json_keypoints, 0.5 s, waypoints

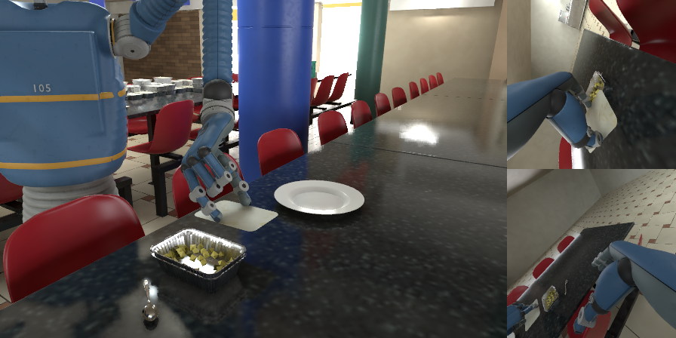R 655 -53 1016, 11 87 -47, 96 -22 -16, 154, tips 26 -17 196, 37 167 199, 7 168 200, -22 168 194. L 706 539 865, 46 41 -78, -70 72 -3, 54, tips 25 -20 198, 26 -128 200, 11 -72 101, -19 -69 90. Camera 1534 435 1228, -93 18 -31, 19 98 0
{"right": {"points": [641.4, -157.6, 1073.3, 571.5, -34.2, 1030.5, 738.7, -71.5, 1002.2], "thumb": [26.3, -17.3, 196.4], "index": [37.1, 167.0, 198.5], "middle": [7.0, 167.8, 199.6], "ring": [-22.1, 168.4, 193.7]}, "left": {"points": [650.5, 489.4, 959.0, 680.0, 565.7, 863.6, 731.8, 512.3, 865.9], "thumb": [25.1, -19.6, 198.1], "index": [26.2, -127.9, 199.8], "middle": [11.0, -71.9, 100.8], "ring": [-19.3, -69.2, 89.7]}}

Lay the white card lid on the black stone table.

{"right": {"points": [641.6, -158.6, 1073.0, 571.9, -35.1, 1030.3, 739.0, -72.6, 1001.9]}, "left": {"points": [618.0, 522.9, 902.5, 651.8, 594.1, 807.3, 693.0, 552.3, 808.9], "thumb": [26.1, -30.6, 197.3], "index": [27.5, -116.8, 199.0], "middle": [10.9, -71.9, 100.7], "ring": [-18.8, -68.8, 90.1]}}
